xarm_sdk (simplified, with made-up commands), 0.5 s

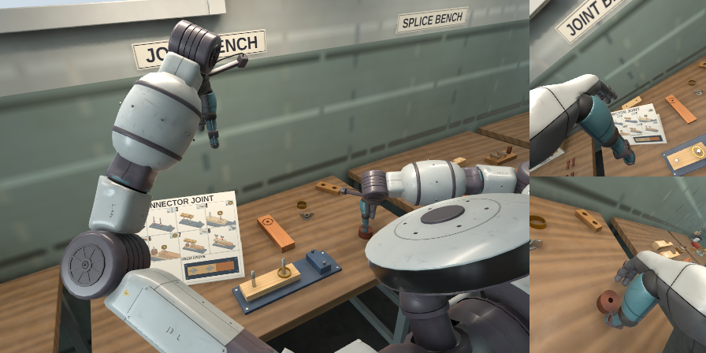R 681 -383 928, -1 1 -100, 63 -78 -2, 76, tips 21 10 153, 34 106 155, 9 106 154. L 720 183 1407, 0 0 -100, -100 0 0, 119, tips 21 14 152, 30 -130 154, 6 -130 154. Base. Camera -76 387 1702, 80 -37 -48, -45 -89 -7
right.set_servo_cartesian([681.2, -382.6, 927.8, -178.9, 0.1, 39.1])
right.set_gripper_position(540)
right.move_thumb(21.0, 10.0, 153.2)
right.move_index(33.9, 106.1, 154.7)
right.move_middle(9.1, 106.0, 154.4)
left.set_servo_cartesian([719.9, 182.7, 1406.6, 179.8, -0.2, -90.0])
left.set_gripper_position(850)
left.move_thumb(21.5, 13.6, 151.9)
left.move_index(29.9, -129.6, 153.6)
left.move_middle(5.8, -130.1, 154.5)
base.move(0.0, 0.0, 0.0)

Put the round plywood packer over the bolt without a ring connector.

right.set_servo_cartesian([680.6, -381.5, 903.6, -179.5, 0.4, 39.2])
right.set_gripper_position(476)
right.move_thumb(21.5, 13.5, 153.2)
right.move_index(33.4, 102.9, 154.7)
right.move_middle(9.1, 102.3, 154.5)
left.set_servo_cartesian([719.6, 182.5, 1406.6, 179.8, -0.1, -90.0])
base.move(0.1, -0.2, 0.0)
